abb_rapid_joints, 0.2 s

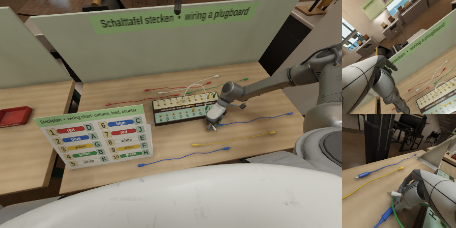R joints 64 66 -118 89 -37 48 67, 390 -315 809, -24 -9 -97, -36 93 0, 0, tips 18 42 123, 20 65 124, 7 48 68, -11 47 60. L joints 117 32 -69 84 -98 94 -103, 553 -106 1360, 0 0 -100, -100 0 0, 73, tips 9 10 133, 16 -112 134, 6 -47 80, -11 -44 71. Torso joints 814. Base. Head -10 59. Camera 123 -15 1496, 50 -9 -86, -18 -98 0
T_ROB_R: MoveAbsJ [63.5,65.6,-118.4,89.3,-36.9,47.5,67.0], vmax, fine, tool0;
T_ROB_R: g_MoveTo 0.0;
T_ROB_R: Set_thumb [18.1,41.6,122.6];
T_ROB_R: Set_index [19.6,65.0,123.8];
T_ROB_R: Set_middle [7.1,48.4,67.6];
T_ROB_R: Set_ring [-10.6,47.1,60.0];
T_ROB_L: MoveAbsJ [117.1,31.9,-68.7,84.5,-97.7,94.5,-102.6], vmax, fine, tool0;
T_ROB_L: g_MoveTo 73.5;
T_ROB_L: Set_thumb [8.7,10.1,133.0];
T_ROB_L: Set_index [16.4,-112.2,134.0];
T_ROB_L: Set_middle [6.5,-46.9,80.3];
T_ROB_L: Set_ring [-10.5,-43.6,71.3];
Set_torso [813.8];
Set_base [0.0,0.0,0.0];
Set_head [-10.4,59.0];

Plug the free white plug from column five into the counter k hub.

T_ROB_R: MoveAbsJ [65.5,67.5,-118.6,91.7,-37.7,48.1,68.5], vmax, fine, tool0;
T_ROB_R: Set_thumb [20.1,56.6,116.1];
T_ROB_R: Set_index [21.4,50.5,117.2];
T_ROB_R: Set_middle [7.1,48.4,68.0];
T_ROB_R: Set_ring [-10.6,46.4,60.3];
T_ROB_L: MoveAbsJ [117.1,31.9,-68.6,84.6,-97.7,94.5,-102.5], vmax, fine, tool0;
T_ROB_L: g_MoveTo 73.8;
T_ROB_L: Set_thumb [8.8,9.9,133.1];
T_ROB_L: Set_index [16.3,-112.5,134.8];
T_ROB_L: Set_middle [6.6,-47.5,80.6];
T_ROB_L: Set_ring [-10.4,-43.1,71.8];
Set_base [0.0,0.1,0.0];
